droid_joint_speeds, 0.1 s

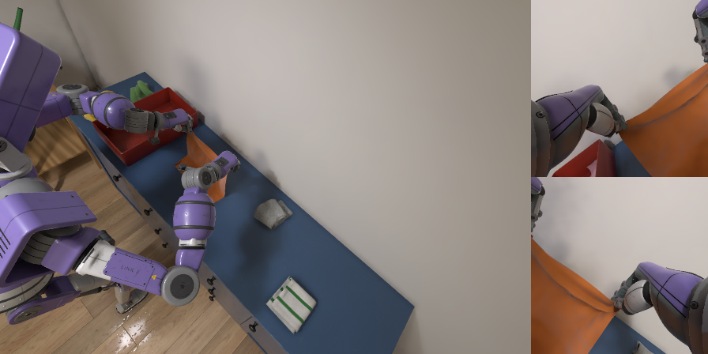R joints 69 59 -39 118 34 -59 44, 588 -235 180, 39 5 -92, 91 11 39, 0, tips 16 48 122, 24 51 126, 6 50 126, -13 47 121. L joints 94 26 -71 111 16 -82 69, 587 -6 180, 39 -5 -92, -91 12 -39, 0, tips 12 -50 122, 21 -46 124, 1 -53 127, -12 -47 122. Torso joints 419. Base. Camera 180 -614 1000, 49 26 -83, 67 -73 16

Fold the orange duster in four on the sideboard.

[0.24, -0.22, -0.34, -0.43, -0.04, 0.02, -0.01, 1.00, 0.000, 0.000, 0.000, 0.000, 0.000, 0.000, 0.000, 0.000, 0.000, 0.000, 0.000, 0.000, -0.02, -0.20, -0.03, -0.52, 0.06, 0.16, -0.05, 1.00, 0.000, 0.000, 0.000, 0.000, 0.000, 0.000, 0.000, 0.000, 0.000, 0.000, 0.000, 0.000, 0.007, 0.000, 0.000, 0.00]
